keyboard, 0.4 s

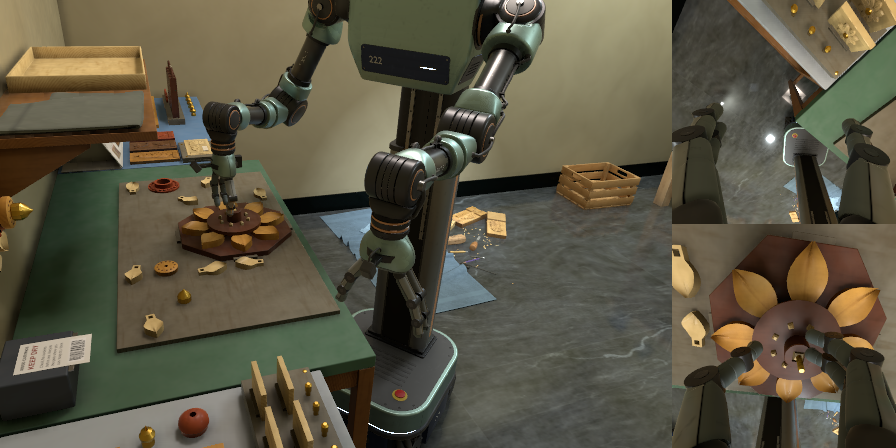R -256 613 1238, -1 100 0, -50 0 87, 47, tips 0 -32 145, 12 32 146, -12 31 146. L 102 529 707, 0 100 0, -86 0 52, 126, tips 0 75 145, 12 -74 147, -12 -74 147. Base. Camera 720, 2 47 88, 100 -5 0

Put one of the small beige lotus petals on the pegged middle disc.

R> a12 f22 s98 e3
